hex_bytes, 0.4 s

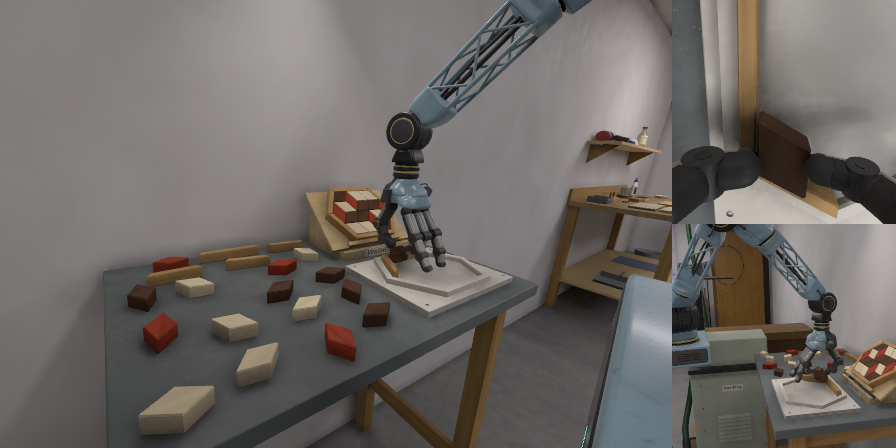R 171 234 716, 3 100 -1, 59 -3 -80, 30, tips 0 -28 158, 30 97 175, 0 25 161, -30 105 172. Base. Camera 295, 2 24 97, 100 -7 0

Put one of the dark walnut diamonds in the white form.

7E27DC8AD800800800E5D8007F48098008487D780080F80B80081A7EF800800800
